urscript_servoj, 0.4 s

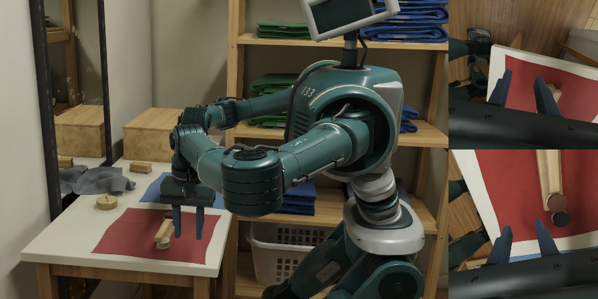R joints 73 7 -79 98 74 -100 -4, 383 49 65, 1 2 -100, 100 1 1, 36. L joints 86 60 -92 125 -95 87 -25, 365 225 69, 0 0 -100, 100 0 0, 36. Torso joints 333. Base. Camera 191 1116 542, 11 -95 -30, -99 -12 2
servoj([1.2743, 0.1306, -1.3711, 1.7074, 1.2895, -1.7410, -0.0658]) # right
rq_move(171) # right
servoj([1.4977, 1.0530, -1.6020, 2.1824, -1.6519, 1.5129, -0.4357]) # left
rq_move(171) # left
set_torso([0.333])
set_base([0.000, 0.000, 0.0000])

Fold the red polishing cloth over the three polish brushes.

servoj([1.2052, 0.2201, -1.4276, 1.8478, 1.2355, -1.7256, -0.0092]) # right
servoj([1.4136, 0.9598, -1.6460, 2.1801, -1.7597, 1.4530, -0.3336]) # left
set_base([0.000, 0.000, 0.0001])
